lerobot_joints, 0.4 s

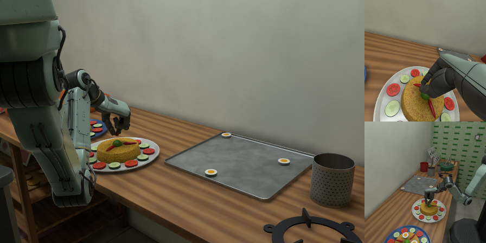R joints -35 25 116 -33 -110 58, 601 246 94, 18 22 -96, 79 -61 1, 0, tips 20 43 149, 22 64 151, 8 53 84, -13 49 75. Torso joints 523. Base. Camera -354 -586 547, 82 47 -33, 49 -87 -4
{"j1.pos": -34.5, "j2.pos": 25.0, "j3.pos": 116.3, "j4.pos": -32.8, "j5.pos": -109.9, "j6.pos": 57.8, "grip.pos": 0, "thumb_x.pos": 19.8, "thumb_y.pos": 43.4, "thumb_z.pos": 148.8, "index_x.pos": 22.1, "index_y.pos": 64.0, "index_z.pos": 150.7, "middle_x.pos": 7.9, "middle_y.pos": 52.7, "middle_z.pos": 84.4, "ring_x.pos": -13.3, "ring_y.pos": 49.4, "ring_z.pos": 74.9, "t1.pos": 523.4, "forward.pos": 0.0, "left.pos": 0.0, "turn_left.pos": 0.0}

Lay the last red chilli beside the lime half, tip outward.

{"j1.pos": -35.6, "j2.pos": 24.0, "j3.pos": 113.1, "j4.pos": -30.7, "j5.pos": -106.5, "j6.pos": 58.8, "grip.pos": 0, "thumb_x.pos": 20.1, "thumb_y.pos": 46.3, "thumb_z.pos": 148.0, "index_x.pos": 23.0, "index_y.pos": 61.9, "index_z.pos": 149.7, "middle_x.pos": 7.9, "middle_y.pos": 52.7, "middle_z.pos": 84.3, "ring_x.pos": -13.3, "ring_y.pos": 49.4, "ring_z.pos": 74.9, "t1.pos": 523.4, "forward.pos": 0.2, "left.pos": 0.0, "turn_left.pos": 0.0}
